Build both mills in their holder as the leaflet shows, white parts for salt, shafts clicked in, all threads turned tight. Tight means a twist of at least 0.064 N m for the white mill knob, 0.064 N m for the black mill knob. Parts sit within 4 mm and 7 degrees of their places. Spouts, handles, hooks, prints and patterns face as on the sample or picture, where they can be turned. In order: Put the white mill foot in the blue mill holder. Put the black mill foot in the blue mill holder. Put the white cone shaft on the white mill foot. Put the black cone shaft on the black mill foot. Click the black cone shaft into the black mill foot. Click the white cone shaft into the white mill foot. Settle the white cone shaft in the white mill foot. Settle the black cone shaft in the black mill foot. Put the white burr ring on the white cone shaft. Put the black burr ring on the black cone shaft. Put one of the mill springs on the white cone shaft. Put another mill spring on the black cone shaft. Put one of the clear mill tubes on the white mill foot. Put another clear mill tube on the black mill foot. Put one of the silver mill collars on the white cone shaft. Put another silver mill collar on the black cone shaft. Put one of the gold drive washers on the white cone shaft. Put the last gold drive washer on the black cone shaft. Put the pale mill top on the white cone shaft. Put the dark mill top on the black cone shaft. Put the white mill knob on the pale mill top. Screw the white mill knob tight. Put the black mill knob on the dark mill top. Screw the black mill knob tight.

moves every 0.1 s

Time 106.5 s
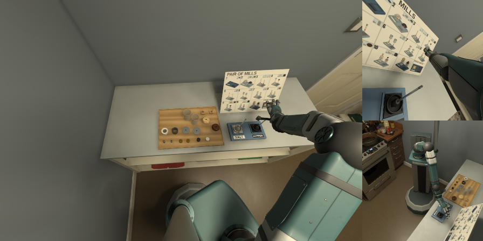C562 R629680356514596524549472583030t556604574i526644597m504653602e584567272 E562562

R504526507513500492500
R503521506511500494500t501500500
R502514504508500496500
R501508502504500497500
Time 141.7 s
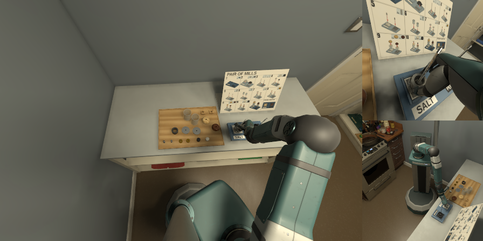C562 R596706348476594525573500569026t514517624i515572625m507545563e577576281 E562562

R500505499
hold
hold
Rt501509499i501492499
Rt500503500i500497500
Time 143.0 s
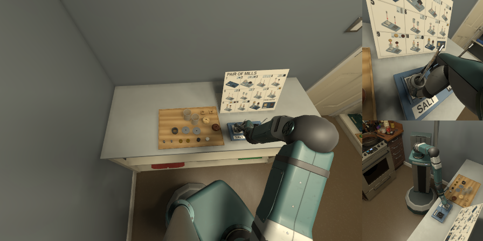C562 R596706348476594525573500569036t515511624i515582626m507544571e577577282 E562562

R500485500m500499504
R500474499
R500465499
R500461500
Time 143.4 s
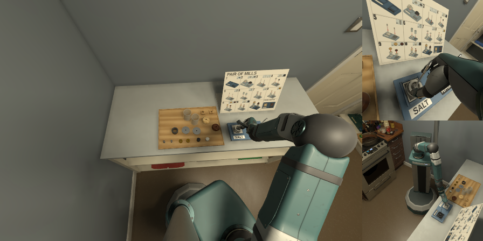C562 R596695348477594525573500568036t515512624i515582626m507543574e575569278 E562562

R500459501
R500459500
R497461500
R483472499500497500500
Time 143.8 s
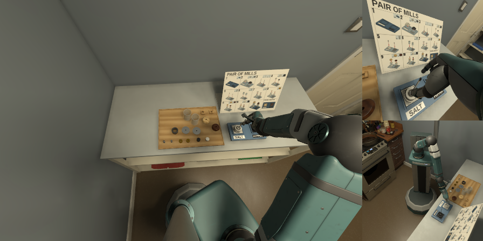C562 R595678348476594525573500569036t515512624i515582626m507543574e572557270 E562562

R468485500500494500500
R455498500500492500500
R448508500500490500500
R445512500500489500500
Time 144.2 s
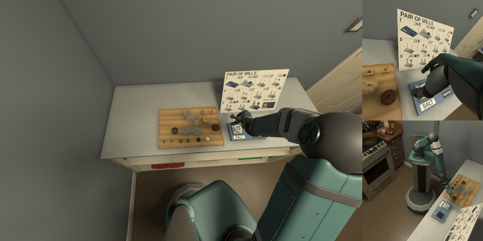C562 R576678347474594522563500577036t515512624i515582626m507543574e565553269 E562562

R445512500500489500500
R444512500500489501500
R444512499500489501500
R444512500500489501500
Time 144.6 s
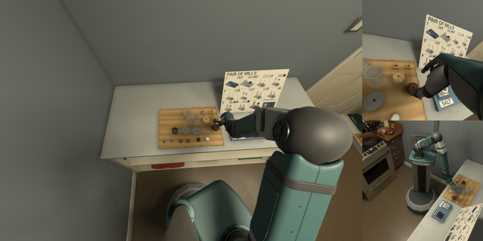C562 R554683346470594517550500587036t515512624i515582626m507543574e555555273 E562562

R444512500500489500500
R444512499500488500500
R444512499500489500500
R444512499500489501500
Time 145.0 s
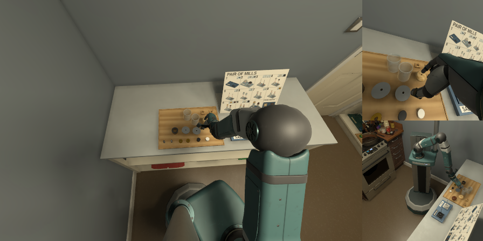C562 R531689345468594512535500594036t515512624i515582626m507543574e545559276 E562562

R444511499500489501500
R444511499500489500500
R444511499500489500500
R444512499500489500500
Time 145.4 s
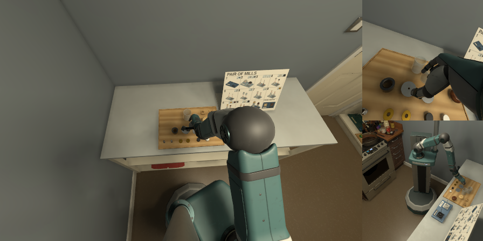C562 R508693345466594506519500598036t515512624i515582626m507543574e533563278 E562562

R445512499500489500500
R451512499500491500500
R460512499500493501500
R476511499501496501500
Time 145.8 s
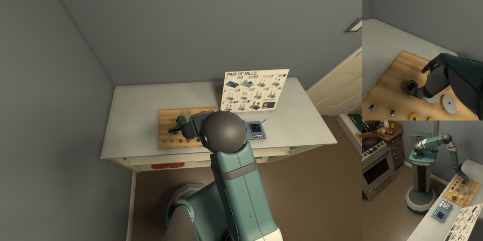C562 R490699344466594502507501600036t515512624i515582626m507543574e523570279 E562562

R489510499
R497505499
R499502499500500500500
hold
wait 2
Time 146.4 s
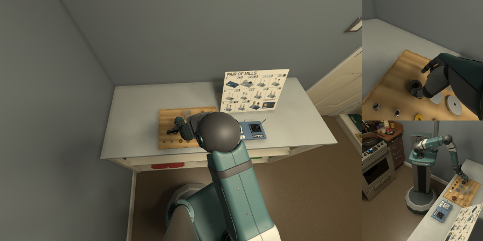C562 R488701344466594502506500600036t515512624i515582626m507543574e521572280 E562562

R501506500t500498500i500502500
R501514499
R500522499
R500525500
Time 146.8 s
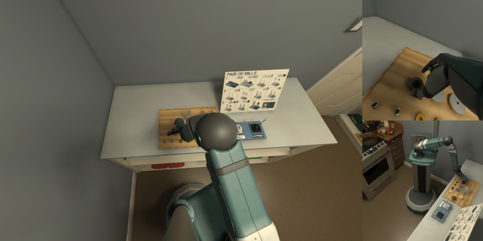C562 R488706344466594502506500600038t515511624i515583626m507543574e520576282 E562562

R501520500
R501511500
R500504499500500500500
R500501499
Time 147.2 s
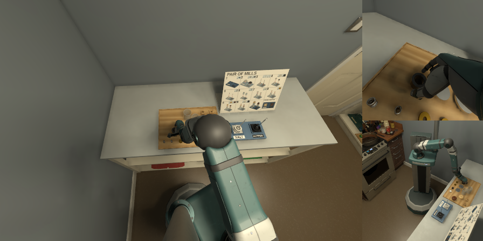C562 R488712344466594502506500600038t515510624i515583626m507543574e519581284 E562562

hold
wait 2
Rt500505500i500496500
hold
Ri500496500
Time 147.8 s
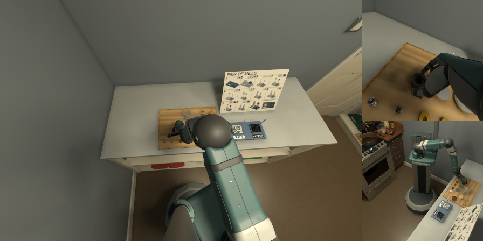C562 R488712344466594502506500600033t515514625i515580626m507543574e519581284 E562562

Rt500504500i500495500
Rt500503500i500495500
Rt500504500i500494500
Rt500504500i500494500
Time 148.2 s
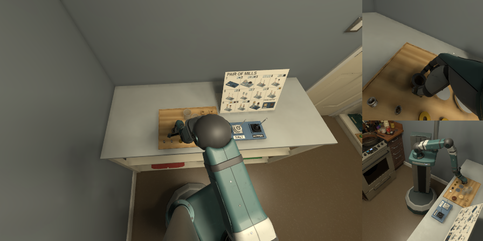C562 R488712344466594502506500600027t515518625i515575626m507543574e519581284 E562562

Rt500504500i500497500
Rt501502499i501496499
Rt501506499i501492499m500500498
Rt501510498i501488497m500500497
Ri501490498
R501496500t501512498i501489498m500500497
R502489500m500500497
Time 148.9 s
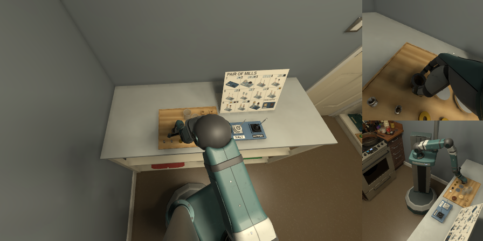C562 R488712343466594502506500600025t515518624i515573625m507544570e519581284 E562562

R510482500500502500500m500500497
R524476500500505500500m500500497
R536473501500507500500
R544473501500508500500m500500497
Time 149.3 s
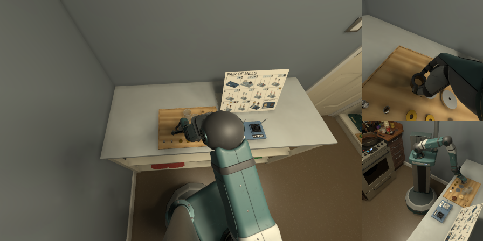C562 R497702344466594504513500599025t515519624i515573625m507544567e525572282 E562562

R549475501500509500500
R551476501499510500500m500500497
R552477501499510500500
R552478501500510500500
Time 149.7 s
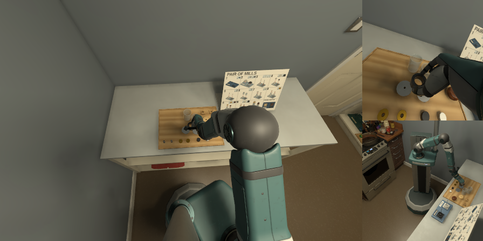C562 R518692345467594509527501596025t515519624i515573625m507544564e536562278 E562562

R553480501500511500500t500511499m500501499
R554481501500511500500
R555481501500511500500
R555481501500511499500
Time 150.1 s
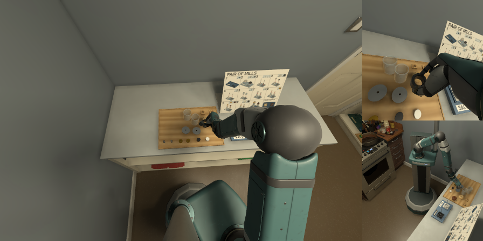C562 R539684346468594514542500591025t515518624i515573625m507545563e547556274 E562562

R554481501500511500500
R554481501500511500500
R554482501500511500500
R555481501500510499500
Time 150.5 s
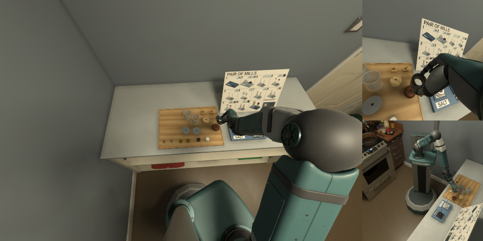C562 R561676347471594519556500583025t514518625i515573625m507545563e557551269 E562562

R555482500500510499500
R554482500500510500500
R555484500500510500500
R556487501500510500500
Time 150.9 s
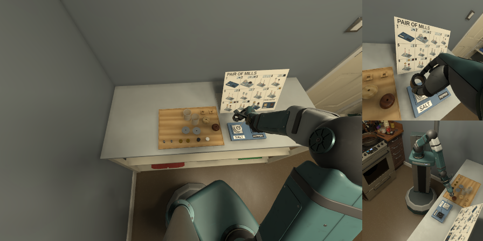C562 R584669348474594523567500574025t514518625i515573625m507545563e565549264 E562562

R557492501500510500500
R557497500500510500500
R558499500500509500500
R557501500500509499500
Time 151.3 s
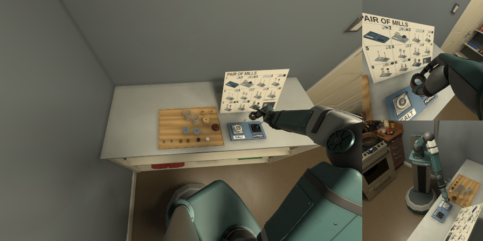C562 R607667349478594526577501563025t514518625i515573625m507545563e574551263 E562562

R553501500500508499500
R546501500500507500500
R534501499500505500500
R521500499500503500500
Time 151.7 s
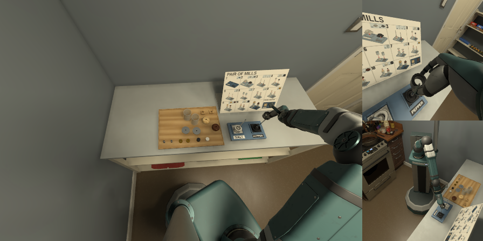C562 R625667350480594528583501555025t514518625i515573625m507545563e581556264 E562562

R511500499
R504499499501501499500
hold
hold
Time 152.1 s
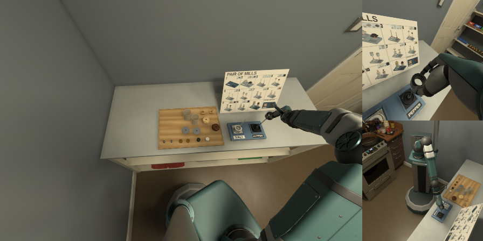C562 R628667350481594529584500554025t514518625i515573625m507545563e582556264 E562562

hold
R500500500
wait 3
R500507501499500500500
R499515501499499500500
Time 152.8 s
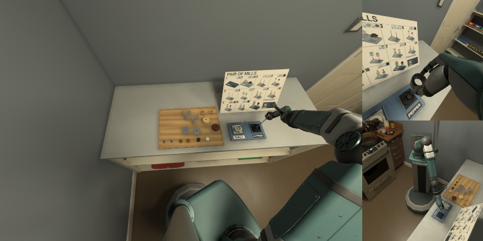C562 R628668350481594529584500554025t514518625i515573625m507545563e583557265 E562562

R499525501
R500532500
R500535499
R500536499
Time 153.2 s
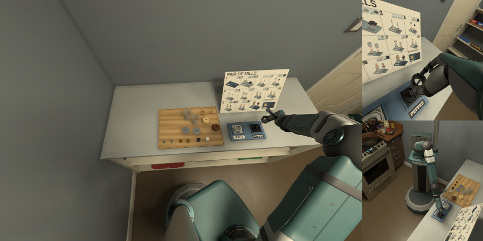C562 R628681350481594528584501555025t514518625i515573625m507545563e586565269 E562562

R500535500
R500535500
R500535499
R500534499
